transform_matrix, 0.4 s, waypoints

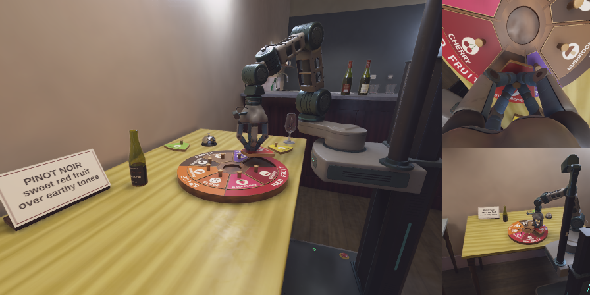R 407 159 90, 0 -1 -100, 32 -95 1, 7, tips 0 -11 157, 13 0 157, 0 15 157, -13 0 157. Base. Camera 273 949 342, 30 -90 -31, -95 -31 0
matrix: 0.946 0.324 -0.001 0.407 0.324 -0.946 -0.011 0.159 -0.005 0.010 -1.000 0.090; gripper: 0.007; thumb: 0.000 -0.011 0.157; index: 0.013 0.000 0.157; middle: 0.000 0.015 0.157; ring: -0.013 0.000 0.157
base: 0.000 0.000 0.000

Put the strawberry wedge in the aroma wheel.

matrix: 0.959 0.284 -0.004 0.400 0.284 -0.959 -0.006 0.172 -0.006 0.005 -1.000 0.064; gripper: 0.000; thumb: 0.000 0.002 0.149; index: -0.007 0.000 0.145; middle: 0.000 -0.006 0.145; ring: 0.007 0.000 0.145
